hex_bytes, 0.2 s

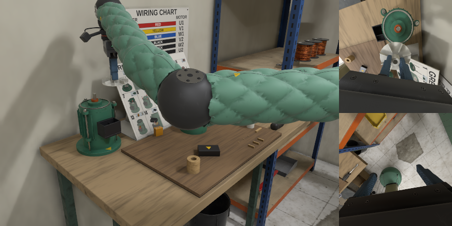R 900 162 1299, 0 100 0, 96 0 29, 110. L -188 241 926, 1 100 0, -31 0 95, 23. Base. Camera 1296, 0 38 93, 100 0 0

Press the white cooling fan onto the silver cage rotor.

800800800800800800000A1A7BE82D800800800FFF800800800
